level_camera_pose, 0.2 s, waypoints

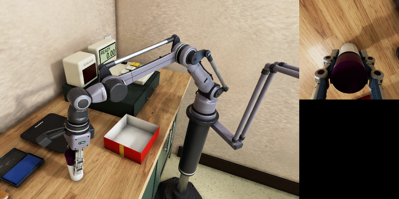R -205 515 376, -17 98 -13, -61 0 79, 37. Camera 578, 3 56 83, 100 -6 0
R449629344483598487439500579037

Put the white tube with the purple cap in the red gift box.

R449628344483598487439500579031
